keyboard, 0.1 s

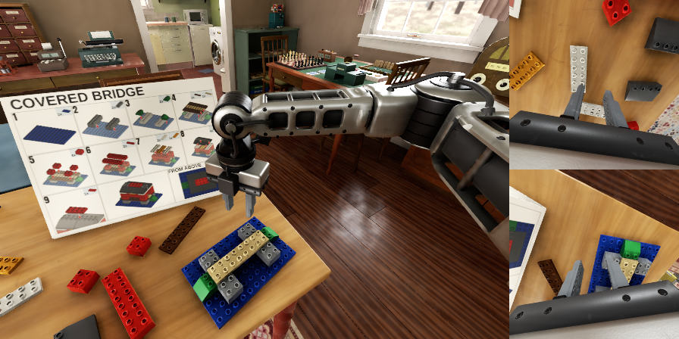R -33 343 308, 0 100 -1, 92 0 -40, 38. L -416 342 102, 1 100 0, 61 -1 -79, 33. Base. Camera 406, 0 62 79, 100 0 0

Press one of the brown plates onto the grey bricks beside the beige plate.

R> a11 s1 L> a23 s7
